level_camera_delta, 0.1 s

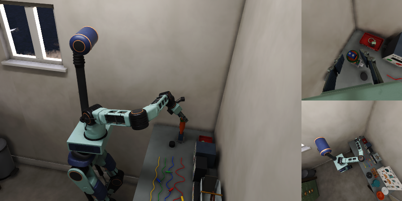R 273 975 1365, 52 79 33, 53 0 -85, 63. Base. Camera 1186, 2 52 85, 100 -4 0

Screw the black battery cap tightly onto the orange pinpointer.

R498495498 B500500500
